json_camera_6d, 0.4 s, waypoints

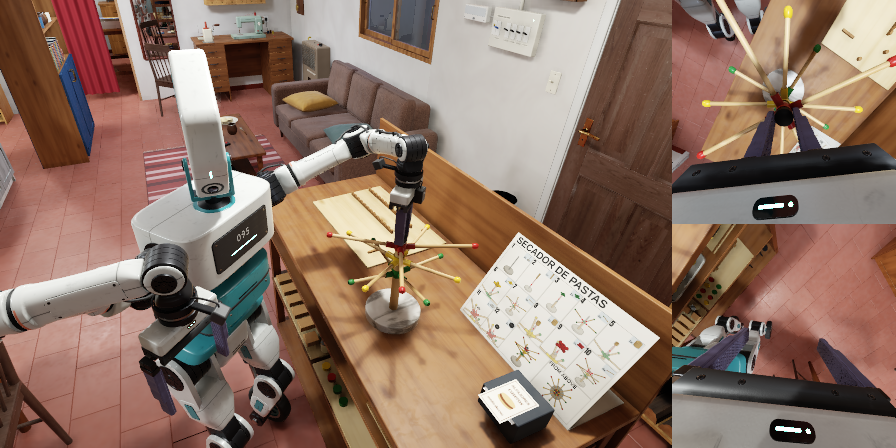R -256 281 756, -1 83 56, -47 49 -73, 128. L 179 34 1114, 0 82 57, 44 -51 74, 34. Base. Camera 949, 1 -83 -56
{"right": {"position": [-0.256, 0.281, 0.756], "rotation": [0.882, 0.270, -0.385, -0.471, 0.492, -0.733], "gripper": 0.128}, "left": {"position": [0.179, 0.034, 1.114], "rotation": [-0.899, -0.247, 0.361, 0.437, -0.509, 0.742], "gripper": 0.034}, "base": [0.000, 0.000, 0.000]}

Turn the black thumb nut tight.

{"right": {"position": [-0.256, 0.281, 0.756], "rotation": [0.882, 0.270, -0.385, -0.471, 0.492, -0.733], "gripper": 0.128}, "left": {"position": [0.179, 0.034, 1.113], "rotation": [-0.760, -0.370, 0.534, 0.650, -0.424, 0.630], "gripper": 0.027}, "base": [0.000, 0.000, 0.000]}
